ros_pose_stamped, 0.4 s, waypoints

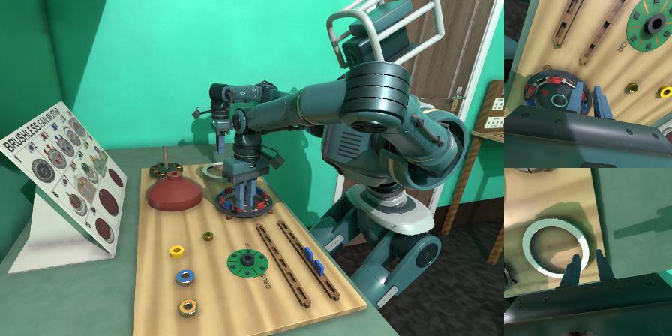R 387 -336 78, -1 1 -100, -1 -100 -1, 28. L 411 57 73, 1 0 -100, 93 37 0, 20. Base. Camera 611 671 431, -31 -87 -38, -95 31 5
right_pose: {position: {x: 0.3872, y: -0.3364, z: 0.0778}, orientation: {x: -1.000, y: 0.004, z: 0.003, w: 0.004}}
right_gripper: {position: 0.0285}
left_pose: {position: {x: 0.4105, y: 0.0575, z: 0.0728}, orientation: {x: 0.563, y: 0.826, z: 0.001, w: 0.003}}
left_gripper: {position: 0.0199}
base: {forward: 0.0000, left: 0.0000, turn_left: 0.000}

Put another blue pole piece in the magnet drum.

right_pose: {position: {x: 0.3871, y: -0.3364, z: 0.0779}, orientation: {x: -1.000, y: 0.004, z: 0.003, w: 0.003}}
left_pose: {position: {x: 0.3344, y: 0.2028, z: 0.0747}, orientation: {x: 0.673, y: 0.739, z: -0.001, w: 0.000}}
base: {forward: -0.0001, left: -0.0001, turn_left: 0.000}
